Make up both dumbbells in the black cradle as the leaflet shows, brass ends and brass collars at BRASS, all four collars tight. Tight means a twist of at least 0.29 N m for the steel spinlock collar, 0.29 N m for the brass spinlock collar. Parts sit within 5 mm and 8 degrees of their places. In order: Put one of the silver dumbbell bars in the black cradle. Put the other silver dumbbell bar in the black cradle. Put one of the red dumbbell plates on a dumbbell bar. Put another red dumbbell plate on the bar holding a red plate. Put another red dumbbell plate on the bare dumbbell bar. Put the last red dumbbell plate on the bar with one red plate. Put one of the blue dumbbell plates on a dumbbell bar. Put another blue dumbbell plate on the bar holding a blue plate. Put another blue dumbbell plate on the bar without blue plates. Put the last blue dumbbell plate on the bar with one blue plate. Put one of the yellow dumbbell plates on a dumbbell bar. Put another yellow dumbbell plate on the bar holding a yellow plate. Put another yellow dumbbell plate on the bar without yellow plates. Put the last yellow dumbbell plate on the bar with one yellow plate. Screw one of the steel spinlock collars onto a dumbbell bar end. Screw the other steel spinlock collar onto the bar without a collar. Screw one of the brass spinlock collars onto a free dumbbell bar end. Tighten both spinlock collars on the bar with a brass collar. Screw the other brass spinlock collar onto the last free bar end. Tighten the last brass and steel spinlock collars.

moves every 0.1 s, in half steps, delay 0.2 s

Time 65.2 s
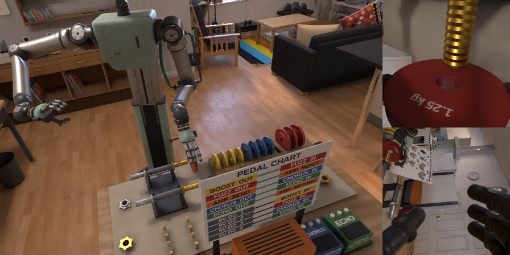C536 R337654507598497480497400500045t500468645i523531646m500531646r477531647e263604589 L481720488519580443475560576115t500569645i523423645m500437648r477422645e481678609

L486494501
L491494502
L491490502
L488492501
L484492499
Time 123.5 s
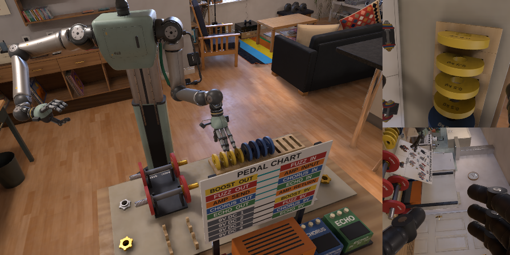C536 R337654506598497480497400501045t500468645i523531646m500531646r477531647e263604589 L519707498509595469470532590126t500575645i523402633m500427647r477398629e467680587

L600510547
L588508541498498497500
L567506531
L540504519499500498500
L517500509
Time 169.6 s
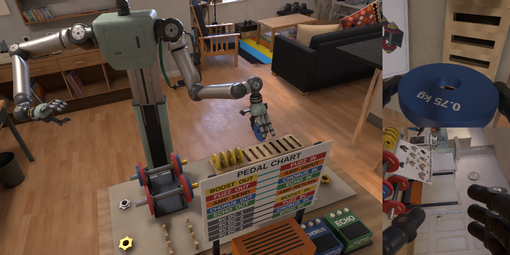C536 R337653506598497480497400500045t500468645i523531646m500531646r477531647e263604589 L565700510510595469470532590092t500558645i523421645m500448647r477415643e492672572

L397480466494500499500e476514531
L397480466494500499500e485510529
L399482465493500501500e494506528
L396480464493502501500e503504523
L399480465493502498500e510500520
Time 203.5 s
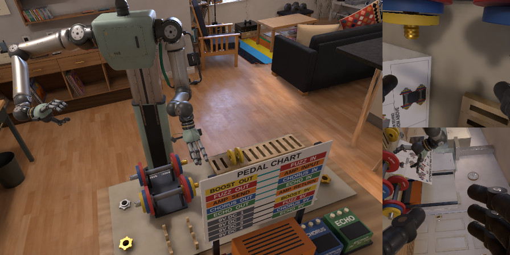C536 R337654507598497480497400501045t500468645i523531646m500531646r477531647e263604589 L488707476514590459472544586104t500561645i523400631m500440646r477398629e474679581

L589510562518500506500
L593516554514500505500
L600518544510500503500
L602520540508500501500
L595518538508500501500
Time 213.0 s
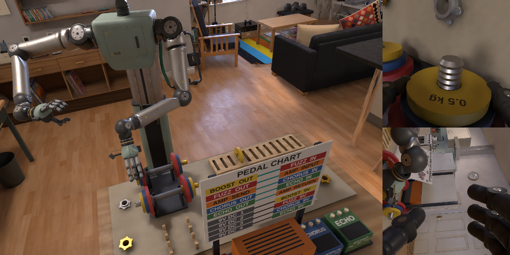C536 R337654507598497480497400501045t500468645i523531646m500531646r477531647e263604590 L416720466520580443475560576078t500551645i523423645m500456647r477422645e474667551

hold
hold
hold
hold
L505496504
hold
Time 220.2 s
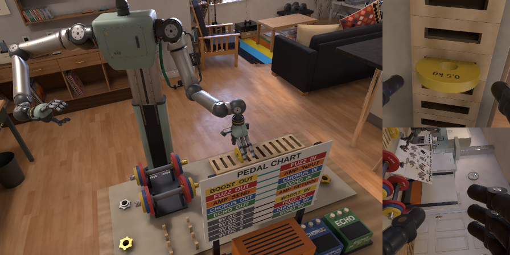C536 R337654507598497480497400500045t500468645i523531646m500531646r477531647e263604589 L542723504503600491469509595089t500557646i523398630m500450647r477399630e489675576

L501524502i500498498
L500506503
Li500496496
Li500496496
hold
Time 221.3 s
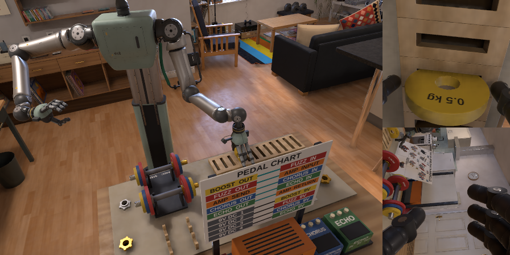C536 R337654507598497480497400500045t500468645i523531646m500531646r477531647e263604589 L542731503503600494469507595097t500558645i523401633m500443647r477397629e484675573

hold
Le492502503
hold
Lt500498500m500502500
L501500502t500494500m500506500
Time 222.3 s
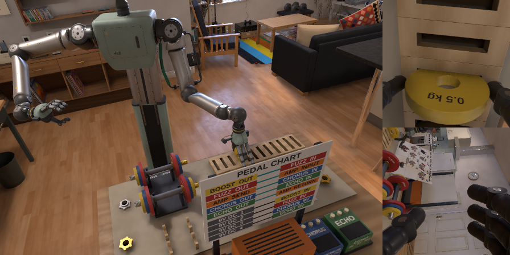C536 R337654507598497480497400501045t500468645i523531646m500531646r477531647e263604589 L542731503503600493469507595083t500552645i523401633m500452647r477397629e482676575

L501504502t500479499i500502502m500535494r500506505
Lt500474498i500506505m500539492r500506505
Lt500472497i500506505m500542489r500506505
L500500503t500469495i500506505r500506505
L500482503i500506504r500507505
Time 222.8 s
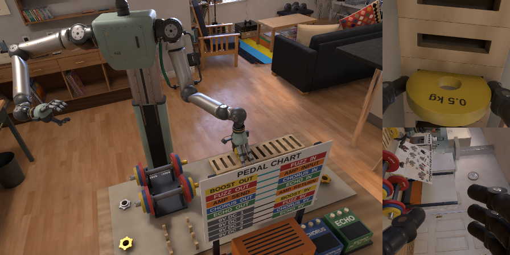C536 R337654507598497480497400501045t500468645i523531646m500531646r477531647e263604589 L542731503503600493469507595079t500551645i523402633m500455647r477402633e482676575

L500462503t500470496i500505503r500507504
L498440501t500471496i500504502r500507504e500498497
L483436498497500500500i500505503r500507504e489502499
L451456492488500497500i500506504r500507504e462510517
L419480484478500494500i500506503r500507504
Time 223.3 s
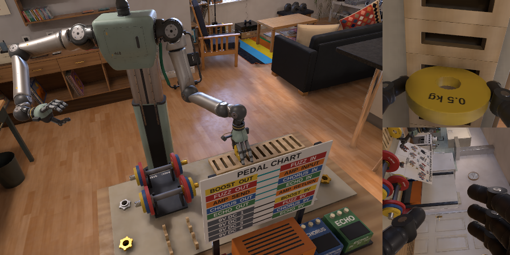C536 R337654506598497480497400500045t500468645i523531646m500531646r477531647e263604589 L541727503503600493469507595078t500550645i523411639m500455646r477412639e482676576

L398494480474500492500
L393496479473500491500r500504502
L393498479473500491500i500503501
L394498478473500491500i500504502
L397498479473500491500
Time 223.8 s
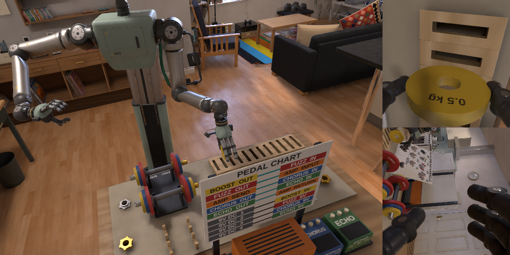C536 R337654507598497480497400500045t500468645i523531646m500531646r477531647e263604590 L520720498508597475470526592078t500551645i523419643m500455646r477421645e466680586

L397500479471500492500
L399500477472500494500e524496557
L403498479475502494500e531496537
L422498485481502495500
L448500492486500495500
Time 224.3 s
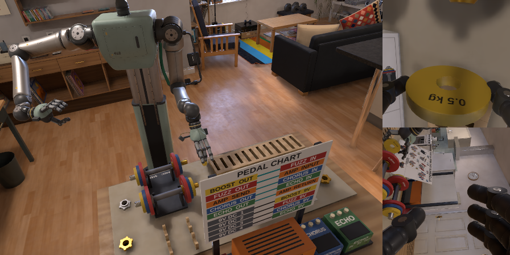C536 R337654507598497480497400501045t500468645i523531646m500531646r477531647e263604589 L492720491516586452473551582078t500551645i523422645m500455646r477422645e465680606

L476498498
hold
hold
hold
L496496498
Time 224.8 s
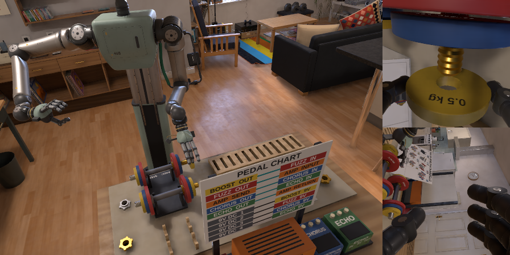C536 R337654506598497480497400500045t500468645i523531646m500531646r477531647e263604589 L479720488519580443475560576078t500551645i523422645m500455646r477422645e469679609

L489498496498498501500
L488498497
L489496499500498500500
L492496499
L492496499
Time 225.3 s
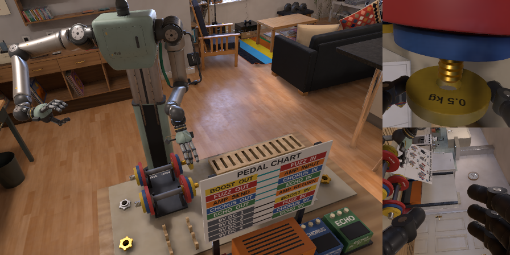C536 R337654506598497480497400500045t500468645i523531646m500531646r477531647e263604589 L477721487519580443474560575078t500551645i523422645m500455646r477422645e469680608

L490496500
L486496498
L479498496
L474496492
L468496492
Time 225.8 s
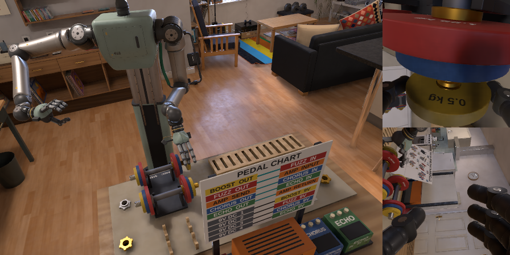C536 R337654507598497480497400500045t500468645i523531646m500531646r477531647e263604589 L474720486520580443474560576078t500551645i523422645m500455646r477422645e469680605

L471496492
L483498498
L496496501
hold
hold
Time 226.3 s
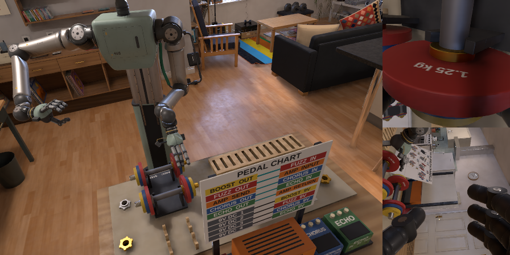C536 R337654506598497480497400500045t500468645i523531646m500531646r477531647e263604589 L467721484520580443474560576078t500551645i523422645m500455646r477422645e468680601

L498498501t500477498m500532494
Lt500492500m500511499
Lt500501500m500500501
Lm500499500
hold
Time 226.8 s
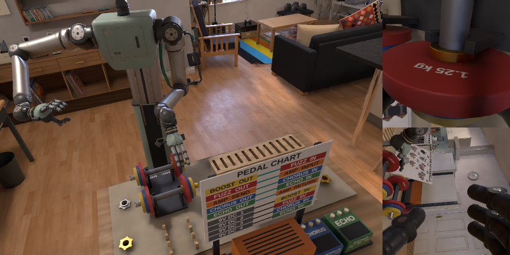C536 R337654507598497480497400501045t500468645i523531646m500531646r477531647e263604589 L467720484520580443474560576080t500552645i523422645m500455647r477422645e468680601

Lt500501500m500499500
Lt500502501m500497500
Lt500508501i500492496m500491500r500492496
Lt500511500i500486492m500486499r500486492
Lt500512499i500481488m500487499r500486492
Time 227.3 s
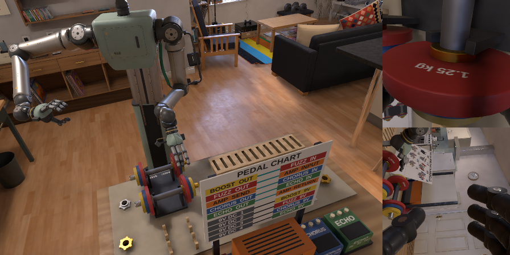C536 R337654507598497480497400501045t500468645i523531646m500531646r477531647e263604589 L467720484520580443474560575086t500555645i523422645m500452647r477422645e468680601

R507498502 L504498505i500487491m500495500r500487491
R527498502 L514490515t500501499i500489492m500501500r500488491
R551496504 L525476529t500497500i500493494r500491493
R578494505 L525458542t500496500i500495496r500494495
R593496506 L518446549498502501500t500496500
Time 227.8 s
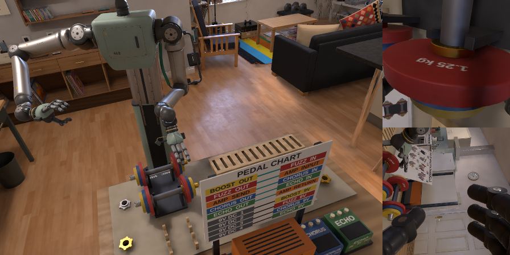C536 R340654506598497480497400500045t500468645i523531646m500531646r477531647e263604589 L468719485520580443474560576108t500566645i523401632m500441646r477402633e469680602

R582496505 L507448538495510504500t500497500
R561498503 L500456526489518506500t500497500
R531498504 L497466515488520507500
L496472511488520507500
L496474508488518507500
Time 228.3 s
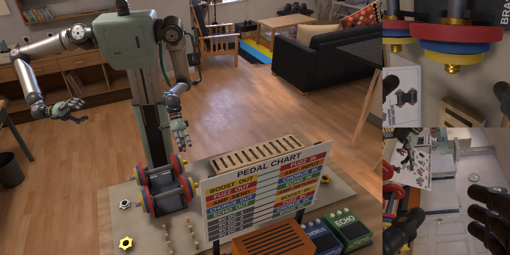C536 R360653507598497480497400501045t500468645i523531646m500531646r477531647e264608585 L470706494512577438479563574101t500561645i523398629m500442646r477398629e473679613

L496476508488518507500e427488524
L496478508488520507500e462494509
R506498501 L495478509488522507500e503502500
L495476509486522508500e546506497
L492468509483526511500e582506497
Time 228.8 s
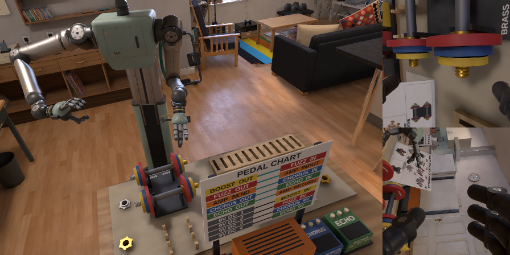C536 R359653507598497480497400500045t500468645i523531646m500531646r477531647e264609585 L468700496496570429488570570100t500560645i523398629m500442646r477398629e457676623

L489464511481532512500e590502496
L489464511481534512500e583498493
L490462510481534512500e578494493
L490460510481534512500e571492490
L490460510481534512500e563490489
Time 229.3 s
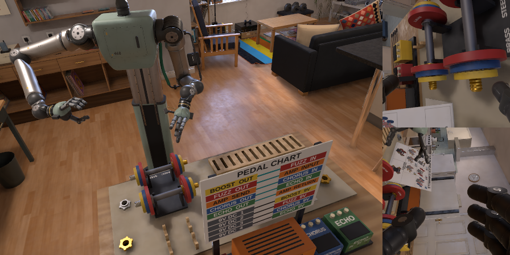C536 R360653507598497480497400501045t500468645i523531646m500531646r477531647e264609585 L465691498471557423498580560100t500560645i523398629m500442646r477398629e473676623

L492460509481534512500e555492485
L492462509481534512500
L492462509480532510500
L492462509480532510500
L492460509480532513500e565482482
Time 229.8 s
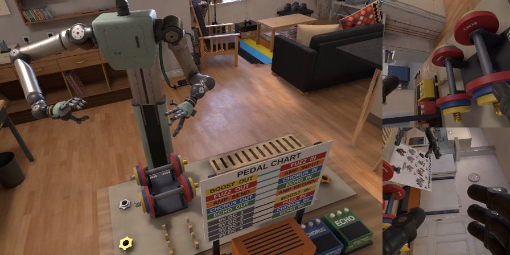C536 R360653507598497480497400500045t500468645i523531646m500531646r477531647e264609585 L462680501443540428505589545100t500560645i523398629m500442646r477398629e489674621

L492462509481532512500e575474482
L492464509480532510500e574470478
L491460507480532510500e561476468
L490462510481532512500e546484459
L489462509481532512500e551478458
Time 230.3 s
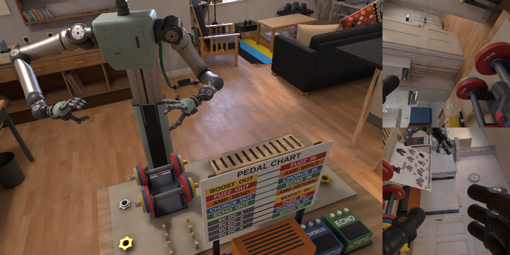C536 R360653507598497480497400501045t500468645i523531646m500531646r477531647e264609585 L459669503420521443507596527100t500560645i523398629m500442646r477398629e505669616

L489462509481532512500e554470455
L489462509480532510500e546472449
L489464509480530510500e544472446
L491466507483528511500e544468448
L492472506488522507500
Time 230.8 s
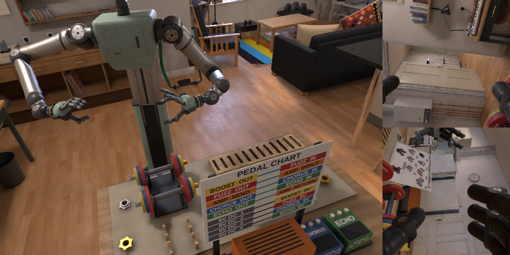C536 R360653507598497480497400500045t500468645i523531646m500531646r477531647e264609585 L455659505406504467502600508100t500560645i523398629m500442646r477398629e519662605

L495480506491516505500
L496488505495508504500
L500496503
hold
hold
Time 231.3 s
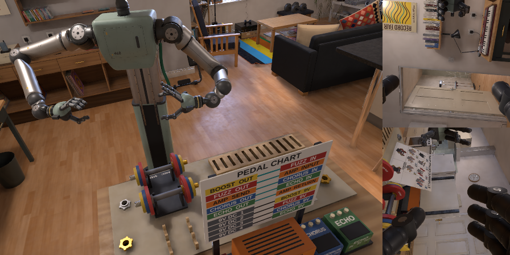C536 R360653507598497480497400500045t500468645i523531646m500531646r477531647e264609585 L454653506402497482497600500100t500560645i523398629m500442646r477398629e526657595

hold
hold
L500498503
R498500501 L498498504
hold
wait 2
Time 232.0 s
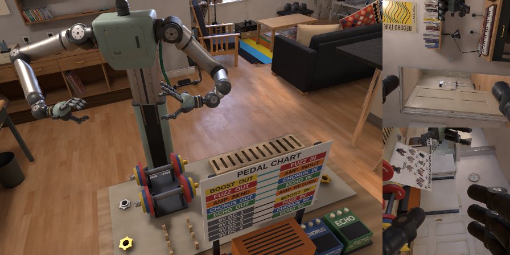C536 R360653507598497480497400500045t500468645i523531646m500531646r477531647e264609585 L453653506402497482497600500100t500560645i523398629m500442646r477398629e525657595

Rt500496501i500506502m500504501r500507501
Rt500484504i500526503m500516504r500524503
Rt500471503i500552495m500531503r500545498
Rt500462499i500559484m500535499r500556487
Ri500544481m500528496r500547481
Rt500483497i500520489r500522488
Rt500490497i500509494r500512491
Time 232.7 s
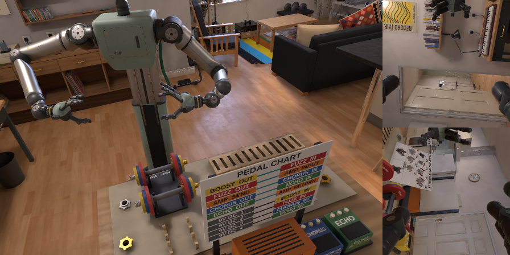C536 R360653507598497480497400500097t500444649i523578644m500559650r477573646e264609585 L453653506402497481497600500100t500560645i523398629m500442646r477398629e525657595

Ri500505496r500507494
Rt500497499r500505496
Rr500503498 B504499504
Ri500503497 B514499514
B526498526
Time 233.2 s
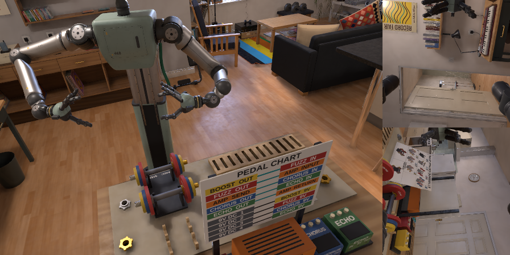C536 R360653507598497480497400500126t500425645i523601631m500574646r477601630e264609585 L453653506402497481497600500100t500560645i523398629m500442646r477398629e525657595

B537498537
B546498546
L501502492500502500500 B552498552
B553498554
B551498552
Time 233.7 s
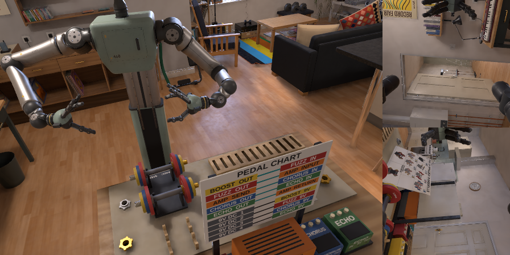C536 R368653492599497488497400501126t500424645i523600631m500574646r477603629e267609555 L462653499404497473497600499100t500560645i523398629m500442646r477398629e526657593

B546498547
B538498539
B528499529
R499496508 B516499517
hold
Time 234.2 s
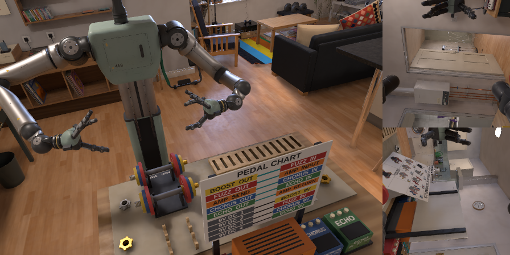C536 R394654456600497509497400499126t500424645i523600631m500574646r477603629e280608505 L484653482411497455497600499100t500560645i523398629m500442646r477398629e528657589

hold
hold
hold
hold
L504502495
